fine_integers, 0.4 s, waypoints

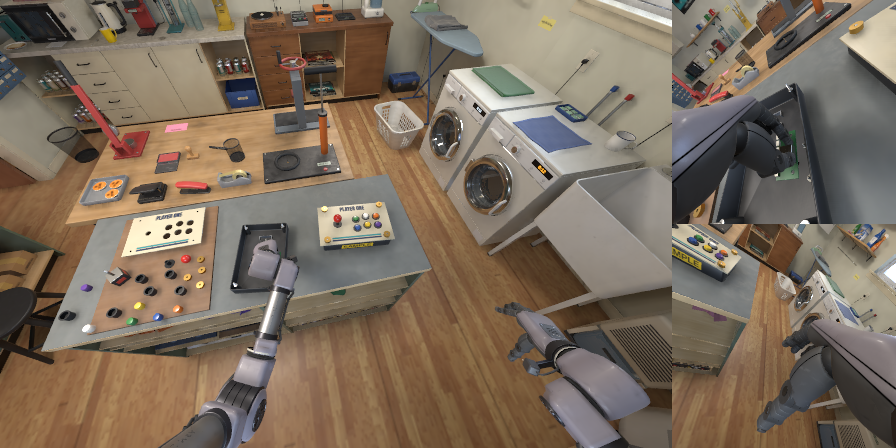R 399 -420 194, 0 0 -100, 100 0 0, 96, tips 15 -12 123, 26 105 124, 5 106 125, -16 106 122, -40 102 103. L 521 300 79, 1 0 -100, -85 -53 -1, 2, tips 15 -35 124, 21 -58 125, 5 -45 62, -12 -42 56, -28 -40 51. Base. Head 11 57. Camera 228 14 855, 53 11 -84, 20 -98 0
39854,-42022,19358,-22211,-22211,-2,9600,1502,-1205,12306,2592,10543,12444,500,10634,12532,-1610,10619,12174,-3972,10202,10318,52132,29965,7877,-27473,15178,-100,189,1525,-3468,12406,2137,-5765,12542,500,-4550,6230,-1175,-4250,5561,-2778,-4033,5096,0,0,0,1997,9993

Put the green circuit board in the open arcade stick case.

39836,-42050,19368,-22212,-22208,-4,9600,1499,-1201,12307,2592,10539,12445,500,10631,12533,-1610,10615,12175,-3972,10200,10320,52068,29877,7472,-27505,15084,-86,0,1800,-4855,11985,2038,-4368,12002,500,-4552,6221,-1162,-4254,5553,-2759,-4044,5098,-2,11,-1,1974,9998
